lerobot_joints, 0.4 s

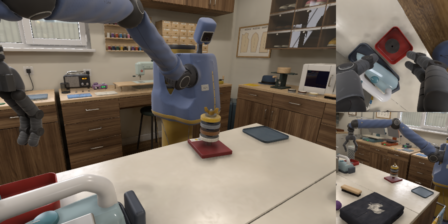R joints -23 129 -40 49 -58 69 -59, 415 -1133 1050, 0 0 -100, -54 84 0, 73, tips 0 -49 177, 15 47 178, -15 48 178. Torso joints 495. Base. Camera 920 -1145 1242, -69 66 -29, 69 72 1
{"j1.pos": -22.8, "j2.pos": 129.0, "j3.pos": -40.1, "j4.pos": 48.6, "j5.pos": -57.9, "j6.pos": 68.9, "j7.pos": -58.9, "grip.pos": 48, "thumb_x.pos": 0.0, "thumb_y.pos": -48.5, "thumb_z.pos": 176.6, "index_x.pos": 15.2, "index_y.pos": 47.2, "index_z.pos": 178.0, "middle_x.pos": -15.2, "middle_y.pos": 47.6, "middle_z.pos": 178.2, "t1.pos": 495.1, "forward.pos": 0.0, "left.pos": 0.0, "turn_left.pos": 0.0}

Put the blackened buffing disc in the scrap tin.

{"j1.pos": -23.4, "j2.pos": 129.5, "j3.pos": -40.8, "j4.pos": 47.9, "j5.pos": -57.7, "j6.pos": 70.4, "j7.pos": -59.1, "grip.pos": 48, "thumb_x.pos": 0.0, "thumb_y.pos": -48.8, "thumb_z.pos": 176.6, "index_x.pos": 15.2, "index_y.pos": 47.2, "index_z.pos": 178.1, "middle_x.pos": -15.2, "middle_y.pos": 47.9, "middle_z.pos": 178.2, "t1.pos": 495.1, "forward.pos": 0.0, "left.pos": 0.0, "turn_left.pos": 0.0}
